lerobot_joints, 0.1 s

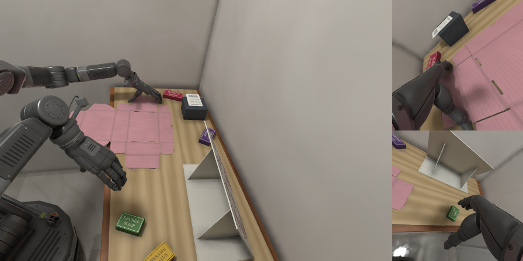R joints 105 6 -83 99 -119 98 -91, 484 81 182, 0 0 -100, 100 0 0, 96, tips 15 -12 123, 21 106 124, 4 106 125, -13 107 122, -28 104 102. L joints -9 60 39 82 62 -64 -5, 390 686 9, 1 0 -100, -93 -36 -1, 96, tips 15 37 106, 21 -130 107, 4 -130 108, -13 -131 104, -30 -124 85. Torso joints 189. Base. Camera 714 -254 716, -1 76 -65, 97 17 19
{"right_j1.pos": 105.5, "right_j2.pos": 6.0, "right_j3.pos": -82.9, "right_j4.pos": 99.1, "right_j5.pos": -119.4, "right_j6.pos": 97.6, "right_j7.pos": -90.8, "right_grip.pos": 100, "right_thumb_x.pos": 14.9, "right_thumb_y.pos": -12.0, "right_thumb_z.pos": 123.1, "right_index_x.pos": 21.1, "right_index_y.pos": 105.6, "right_index_z.pos": 124.2, "right_middle_x.pos": 3.9, "right_middle_y.pos": 106.3, "right_middle_z.pos": 125.3, "right_ring_x.pos": -12.6, "right_ring_y.pos": 106.7, "right_ring_z.pos": 121.6, "right_little_x.pos": -28.2, "right_little_y.pos": 104.3, "right_little_z.pos": 102.2, "left_j1.pos": -9.0, "left_j2.pos": 60.3, "left_j3.pos": 38.6, "left_j4.pos": 82.1, "left_j5.pos": 62.0, "left_j6.pos": -64.3, "left_j7.pos": -5.1, "left_grip.pos": 100, "left_thumb_x.pos": 15.0, "left_thumb_y.pos": 36.5, "left_thumb_z.pos": 105.9, "left_index_x.pos": 20.9, "left_index_y.pos": -130.0, "left_index_z.pos": 107.2, "left_middle_x.pos": 3.9, "left_middle_y.pos": -130.3, "left_middle_z.pos": 108.2, "left_ring_x.pos": -12.7, "left_ring_y.pos": -130.6, "left_ring_z.pos": 104.3, "left_little_x.pos": -30.4, "left_little_y.pos": -123.9, "left_little_z.pos": 84.8, "t1.pos": 188.9, "forward.pos": 0.0, "left.pos": 0.0, "turn_left.pos": 0.0}

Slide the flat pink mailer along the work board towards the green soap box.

{"right_j1.pos": 105.5, "right_j2.pos": 6.0, "right_j3.pos": -82.9, "right_j4.pos": 99.0, "right_j5.pos": -119.4, "right_j6.pos": 97.6, "right_j7.pos": -90.8, "right_grip.pos": 100, "right_thumb_x.pos": 14.9, "right_thumb_y.pos": -12.0, "right_thumb_z.pos": 123.1, "right_index_x.pos": 21.1, "right_index_y.pos": 105.6, "right_index_z.pos": 124.3, "right_middle_x.pos": 3.9, "right_middle_y.pos": 106.3, "right_middle_z.pos": 125.3, "right_ring_x.pos": -12.6, "right_ring_y.pos": 106.7, "right_ring_z.pos": 121.6, "right_little_x.pos": -28.2, "right_little_y.pos": 104.3, "right_little_z.pos": 102.2, "left_j1.pos": -8.9, "left_j2.pos": 60.1, "left_j3.pos": 38.3, "left_j4.pos": 82.0, "left_j5.pos": 61.7, "left_j6.pos": -63.8, "left_j7.pos": -5.1, "left_grip.pos": 100, "left_thumb_x.pos": 14.7, "left_thumb_y.pos": 35.9, "left_thumb_z.pos": 106.3, "left_index_x.pos": 20.9, "left_index_y.pos": -130.2, "left_index_z.pos": 107.2, "left_middle_x.pos": 3.9, "left_middle_y.pos": -130.3, "left_middle_z.pos": 107.9, "left_ring_x.pos": -12.6, "left_ring_y.pos": -130.7, "left_ring_z.pos": 103.9, "left_little_x.pos": -30.4, "left_little_y.pos": -125.1, "left_little_z.pos": 83.6, "t1.pos": 189.0, "forward.pos": 0.0, "left.pos": 0.0, "turn_left.pos": 0.0}
